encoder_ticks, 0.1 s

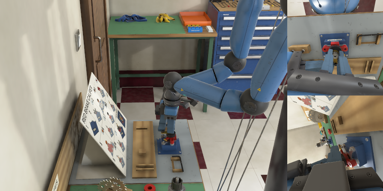R joints 3 -2 71 73 -71 -16, 447 -34 84, 25 89 -37, -10 -36 -93, 0. L joints -35 7 89 0 -96 21, 409 -14 94, 0 0 -100, 24 97 0, 16. Torso joints 836. Base. Camera 556 1164 881, -2 -88 -47, -100 3 -1
2085,2030,2856,2879,1235,1872,0,1649,2129,3057,2045,959,2287,16,836,0,0,2048

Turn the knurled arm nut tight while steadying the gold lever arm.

2085,2030,2856,2879,1235,1872,0,1649,2127,3060,2045,959,2219,10,836,0,0,2048
